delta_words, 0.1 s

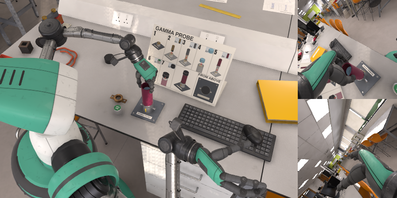R 231 581 260, 98 -17 2, 0 -10 -100, 96, tips 15 -12 123, 21 106 124, 4 106 125, -13 107 122, -28 104 102. L -41 848 751, 0 100 -1, -76 1 65, 29, tips 20 -16 125, 17 -75 126, 6 -45 63, -10 -43 56, -22 -42 51. Base. Camera 1019, -3 78 63, 100 4 0

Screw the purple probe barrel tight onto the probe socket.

R right 1 away 2 tipaway 0 L right 3 away 3 tipnear 1 tipleft 1 open 1t497501500i500499500m500500500r500500500l500500500 B500500500
